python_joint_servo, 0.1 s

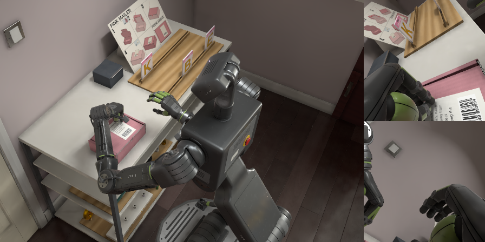R joints 16 40 -70 134 -71 -73 81, 407 -96 939, 91 4 -42, 42 6 91, 45, tips 15 17 124, 21 76 125, 4 77 125, -13 77 122, -28 79 109. L joints 48 20 -45 86 68 -68 -29, 523 5 847, 5 -14 -99, -32 94 -15, 0, tips 13 -44 122, 23 -51 126, 3 -50 126, -13 -51 122, -27 -53 109. Torso joints 381. Base. Camera -375 861 2221, 36 -56 -75, -82 -58 4
right.servo_j([0.279, 0.693, -1.224, 2.347, -1.244, -1.272, 1.415])
right.gripper.move(0.045)
right.move_thumb(0.015, 0.017, 0.124)
right.move_index(0.021, 0.076, 0.125)
right.move_middle(0.004, 0.077, 0.125)
right.move_ring(-0.013, 0.077, 0.122)
right.move_little(-0.028, 0.079, 0.109)
left.servo_j([0.838, 0.350, -0.791, 1.500, 1.184, -1.185, -0.511])
left.gripper.move(0.000)
left.move_thumb(0.013, -0.044, 0.122)
left.move_index(0.023, -0.051, 0.126)
left.move_middle(0.003, -0.050, 0.126)
left.move_ring(-0.013, -0.051, 0.122)
left.move_little(-0.027, -0.053, 0.109)
torso.move(0.381)
base.move(0.000, 0.000, 0.000)

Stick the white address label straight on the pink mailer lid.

right.servo_j([0.279, 0.692, -1.224, 2.348, -1.246, -1.272, 1.414])
right.move_index(0.021, 0.077, 0.125)
right.move_ring(-0.012, 0.077, 0.122)
left.servo_j([0.841, 0.336, -0.792, 1.450, 1.189, -1.169, -0.550])
left.move_thumb(0.014, -0.044, 0.122)
left.move_index(0.022, -0.050, 0.126)
left.move_middle(0.003, -0.050, 0.125)
